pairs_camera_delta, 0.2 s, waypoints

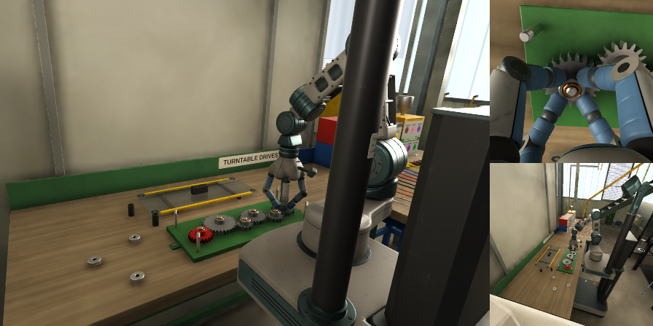R 122 130 956, -6 95 29, -99 -9 9, 24, tips 0 -22 154, 22 0 155, 0 21 155, -20 0 154. Base. Camera 443, 6 -95 -30

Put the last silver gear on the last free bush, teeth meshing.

position x=+0 y=+1 z=+0 rotation rx=+0.0 ry=-0.5 rz=-0.1 grip=-15 thumb thumb_x=+0 thumb_y=+4 thumb_z=-2 index index_x=-8 index_y=+0 index_z=-4 middle middle_x=+1 middle_y=-8 middle_z=-4 ring ring_x=+7 ring_y=+0 ring_z=-4 | base forward=+0 left=+0 turn_left=+0.0
